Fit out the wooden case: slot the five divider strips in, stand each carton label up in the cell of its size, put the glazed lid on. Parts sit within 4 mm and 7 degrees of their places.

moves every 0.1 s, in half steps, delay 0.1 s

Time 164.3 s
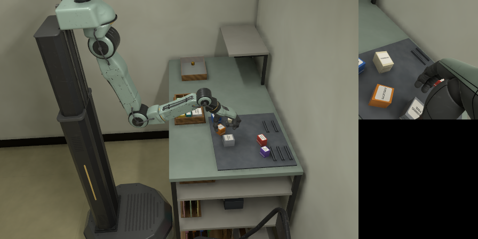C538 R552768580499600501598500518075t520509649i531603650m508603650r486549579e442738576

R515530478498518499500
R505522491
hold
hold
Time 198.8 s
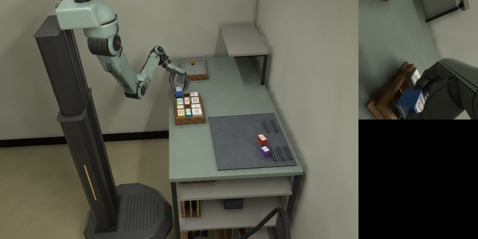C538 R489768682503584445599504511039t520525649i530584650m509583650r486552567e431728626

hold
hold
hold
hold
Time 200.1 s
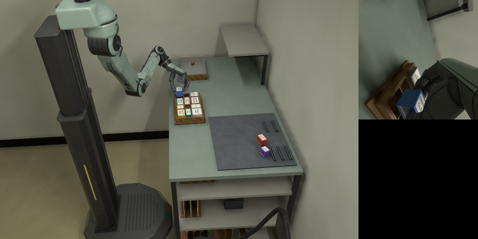C538 R489768682503581442599505511039t520525649i530584650m509583650r486552567e431727627

R500512500
R500518500
R500522500
R500524500
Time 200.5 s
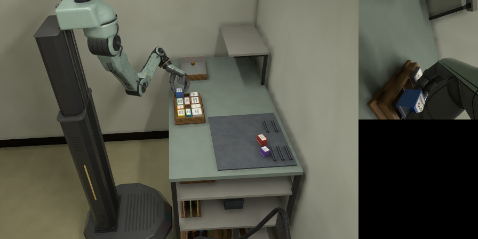C538 R489772682502581441599505511039t520525649i530584650m509583650r486552567e431727628

R500524500
R500516500
hold
hold
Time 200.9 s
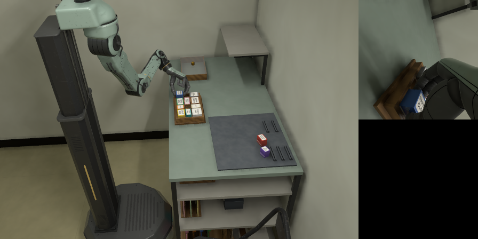C538 R489775682502581441599505511039t520525649i530584650m509583650r486552567e431727628

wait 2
R501502498t501506499i500497499m499496499
Rt500502500i500499500m500499500
R500502500t500499500i500501500m500501500
hold
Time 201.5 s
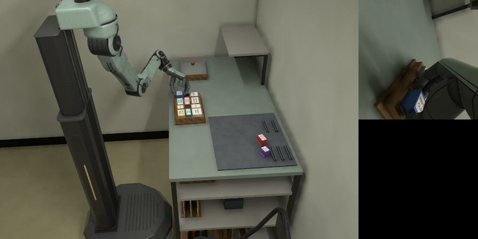C538 R489776682502581441599505511040t520524649i530585650m509583651r486552567e431727628

Rt500499500i500501500m500501500
R500496500t500499500i500501500m500501500
R501476498t500497500i500503500m500503500
R505458491502498501500t500496500i500505500m500507500r500498504
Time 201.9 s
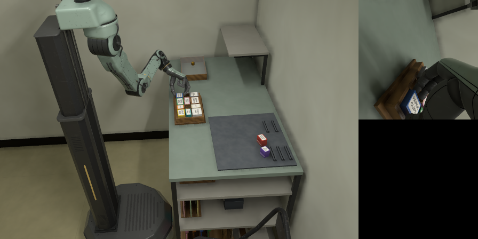C538 R489776682502581441599505511043t520523649i530586650m509584651r486552567e431727628

R529462464506496500500t500498500m500507499r500499506
R555478435508496501500r500499506
R571490415510496502500m499501500r500499507
R576496407511494500500t499501500m499500500r500499506
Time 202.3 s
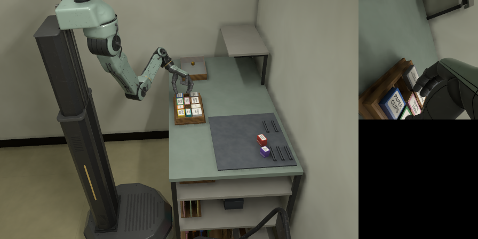C538 R495768675503583444599505513051t520520649i530590650m509591650r486551573e432731620

R576498407511494500500r500498505
R575498409513494501500
R577498409513494501500
R577498409511492500500r500500501
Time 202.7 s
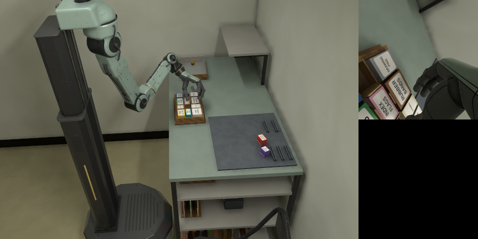C538 R514768652505589454598505519051t519521649i530591650m508591650r486548579e433737601

R575498409511494500500
R575498409513494501500
R577498409513494501500
R577498409513494501500
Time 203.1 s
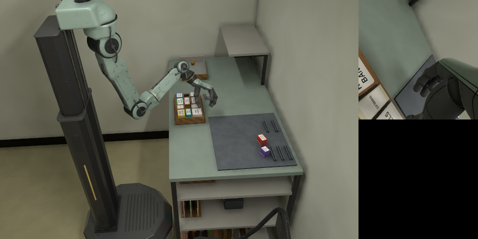C538 R528768635505592462597504523051t519521649i530591650m508591650r486549580e434738593

R577498409513492501500
R577498409513492501500
R577498409511494500500
R577498409510494502500
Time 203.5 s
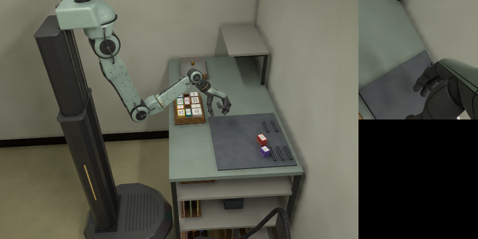C538 R547767612506596473595503530051t519521649i530591650m508591650r486549580e441738586

R577498409512494502500
R578498408512494502500
R576498407512494502500
R575498409512494502500
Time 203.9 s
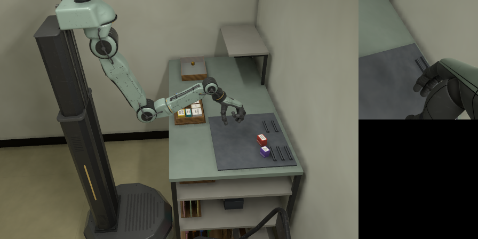C538 R562767595505598481594502534051t519521649i530591650m508591650r486549580e451735582

R577498409512494502500
R576498411512494502500
R573498414510494502500
R569498419510494502500
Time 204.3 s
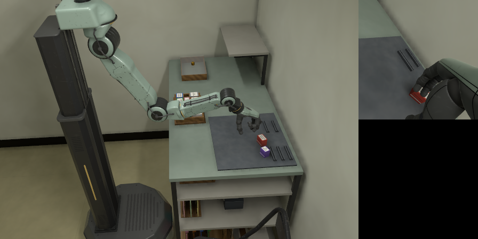C538 R581767572502600491592501540051t519521649i530591650m508591650r486549580e472724570

R559500430510494502500
R551504440508496501500
R544508451506498502500
R532520467504498501500
